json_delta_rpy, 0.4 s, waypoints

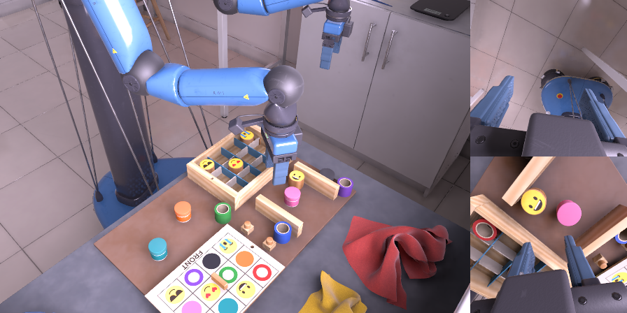R 506 -207 841, 0 1 -100, 62 -78 -1, 44. L 481 300 855, 0 0 -100, 0 -100 0, 94. Base. Camera 702 -821 1490, -31 65 -69, 90 43 0

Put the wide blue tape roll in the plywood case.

{"right": {"position": {"x": 50.8, "y": -107.7, "z": -4.8}, "rotation": {"roll": -0.3, "pitch": -0.1, "yaw": 12.1}}, "left": {"position": {"x": 0.0, "y": 0.1, "z": -0.1}}, "base": {"forward": 0.0, "left": -0.1, "turn_left": 0.0}}
